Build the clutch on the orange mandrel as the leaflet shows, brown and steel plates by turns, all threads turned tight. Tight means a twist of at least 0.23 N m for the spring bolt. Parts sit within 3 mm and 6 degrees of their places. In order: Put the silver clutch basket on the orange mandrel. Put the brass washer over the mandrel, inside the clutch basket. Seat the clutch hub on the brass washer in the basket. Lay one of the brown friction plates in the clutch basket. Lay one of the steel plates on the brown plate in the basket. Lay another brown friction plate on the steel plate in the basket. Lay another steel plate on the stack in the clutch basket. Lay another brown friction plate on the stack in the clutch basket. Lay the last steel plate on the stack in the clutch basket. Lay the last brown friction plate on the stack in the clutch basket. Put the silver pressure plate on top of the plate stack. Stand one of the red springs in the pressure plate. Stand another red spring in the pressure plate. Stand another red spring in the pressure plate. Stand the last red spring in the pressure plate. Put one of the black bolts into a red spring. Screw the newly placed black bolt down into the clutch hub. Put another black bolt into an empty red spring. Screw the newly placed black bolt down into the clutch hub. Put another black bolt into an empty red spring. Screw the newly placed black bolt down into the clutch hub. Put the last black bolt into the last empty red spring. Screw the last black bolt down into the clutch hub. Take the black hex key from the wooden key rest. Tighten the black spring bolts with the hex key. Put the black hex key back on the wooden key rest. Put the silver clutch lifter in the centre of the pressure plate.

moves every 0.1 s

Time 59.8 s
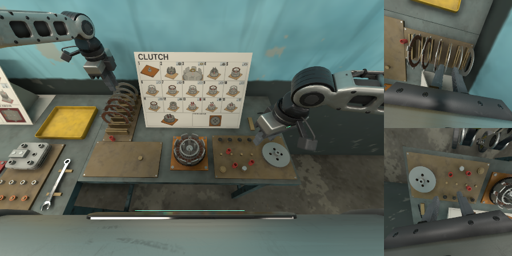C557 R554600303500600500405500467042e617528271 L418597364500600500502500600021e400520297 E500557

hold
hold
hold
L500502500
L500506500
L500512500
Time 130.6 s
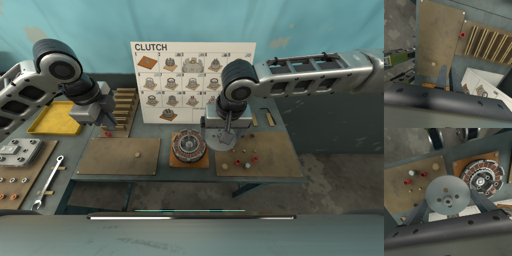C557 R519598306501600500400501502102e590533298 L435591312500600501502499600009e383559267 E500557

R477500500
R464500501 L499500500
R456501501
R458502500
R465503500e467503509
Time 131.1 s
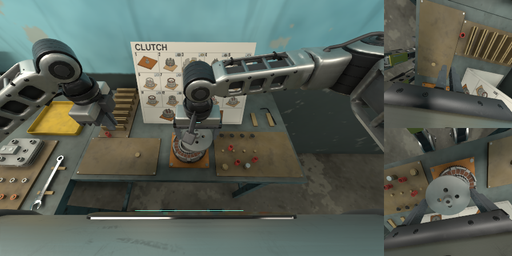C557 R499599306501600500400501501102e572536306 L435591312500600501502499600009e383559267 E500557

R478505500e479501505
R489506500
R496508500
R499509500
R500507500
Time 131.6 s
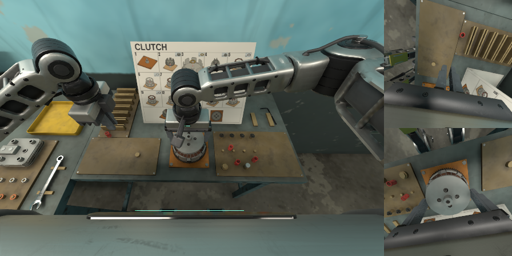C557 R494603306501600500400501501102e565537307 L435591312500600501502499600009e383559267 E500557

R500504500
R500502500
hold
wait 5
R501500500
R501501500
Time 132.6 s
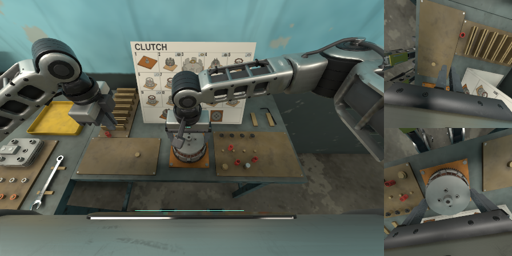C557 R495604306500600500400500501102e565538307 L435591312500600501502499600009e383559267 E500557

R501503500
R500504500
R500504501
R499503501
R499502500
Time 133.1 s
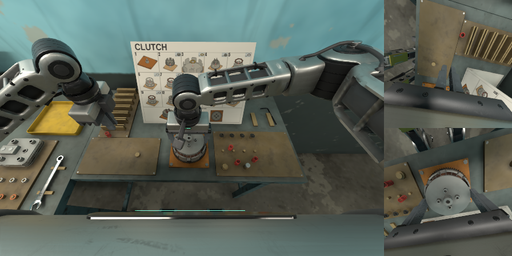C557 R494606306501600500400501501102e565539307 L435591312500600501502499600009e383559267 E500557

R499501499
R500500499
R501501498
hold
R502501500
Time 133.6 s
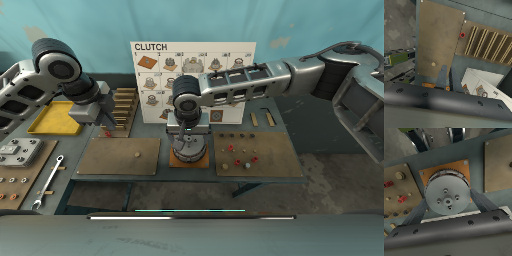C557 R494606306500600500400500501102e565539307 L435591312500600501502499600009e383559267 E500557

hold
R501501501
R501502501
R500504501
R500506501
R500500501500500500500
hold
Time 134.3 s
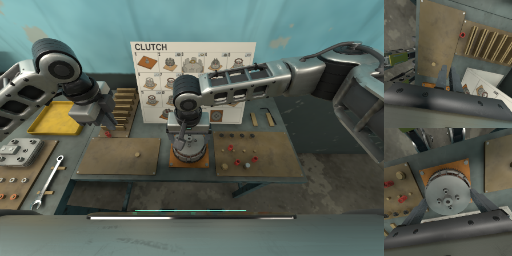C557 R495606306500600500400500501102e566539307 L435591312500600501502499600009e383559267 E500557

hold
hold
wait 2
R501499501
R501498501
R500495501
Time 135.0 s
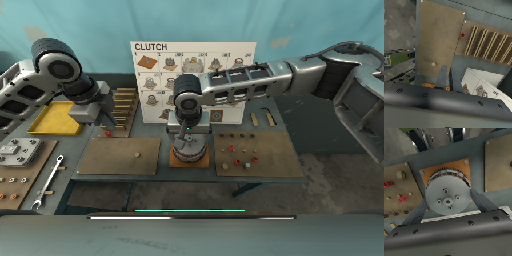C557 R495606306500600500400500501102e566539307 L435591312500600501502499600009e383559267 E500557

R500494500
R500495500
R500496500
hold
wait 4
R500500500
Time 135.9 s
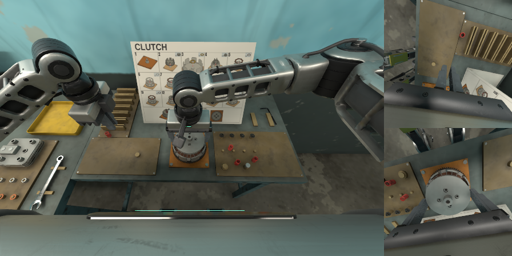C557 R495604306500600500400500501102e566538307 L435591312500600501502499600009e383559267 E500557

R500502500
R499503499
R499504499
R499504500
R499504500
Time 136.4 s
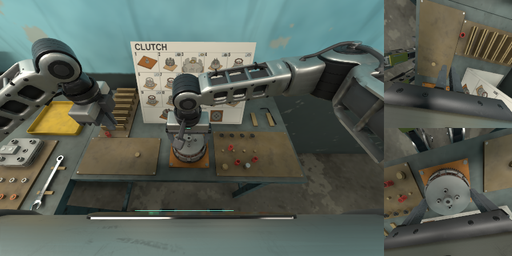C557 R494606306500600500400500501102e565539307 L435591312500600501502499600009e383559267 E500557

hold
R500501498
R501501498
R502501499
R500500500
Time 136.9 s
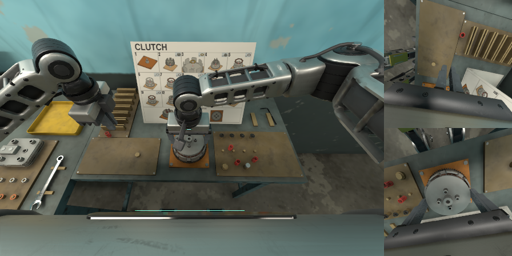C557 R495606306500600500400500501102e566540307 L435591312500600501502499600009e383559267 E500557

R499500500
hold
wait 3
R500500499
R500498499
R500496499
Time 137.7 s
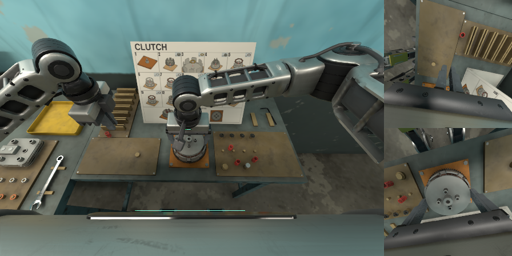C557 R494606306500600500400500501102e565540307 L435591312500600501502499600009e383559267 E500557

R500494500
R500495500
R500496500
hold
hold
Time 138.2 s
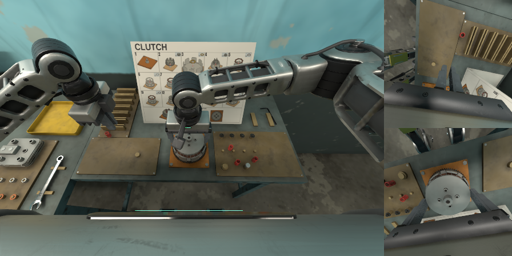C557 R494604306500600500400500501102e566539307 L435591312500600501502499600009e383559267 E500557

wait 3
R499500500
R500502500
R500503500
R500504500
R499503499
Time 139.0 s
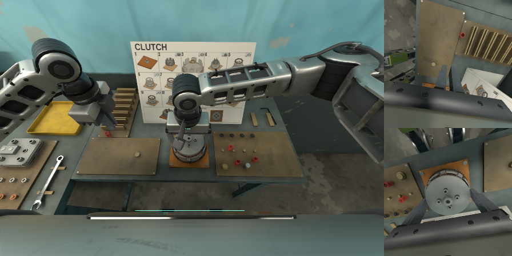C557 R494606306500600500400500501102e566540307 L435591312500600501502499600009e383559267 E500557

R499503498
hold
R501501498
R502501499
R502501500
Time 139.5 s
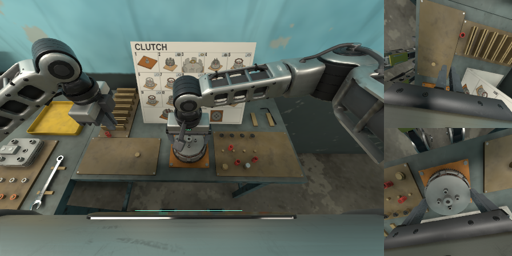C557 R495606306500600500400500501102e566540307 L435591312500600501502499600009e383559267 E500557

R502501501
R500501502
R498501502
R497501500
R498500498
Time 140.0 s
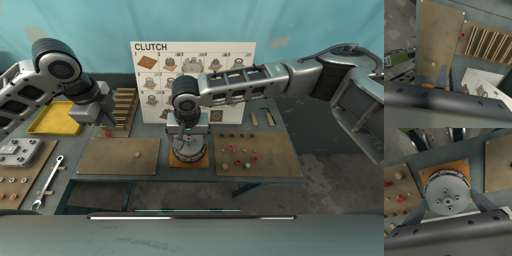C557 R494607306501600500400501501102e565540307 L435591312500600501502499600009e383559267 E500557

R499500497
R499501497
R499502498
R500503499
R500504500
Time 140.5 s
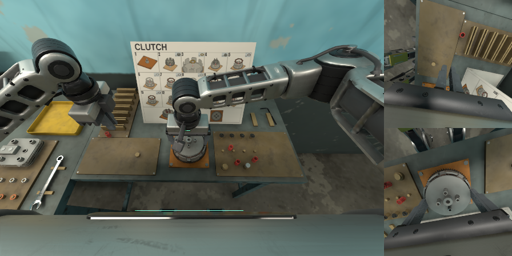C557 R494608306500600500400500501102e565541307 L435591312500600501502499600009e383559267 E500557

R500504500
hold
hold
R500499500
hold
hold
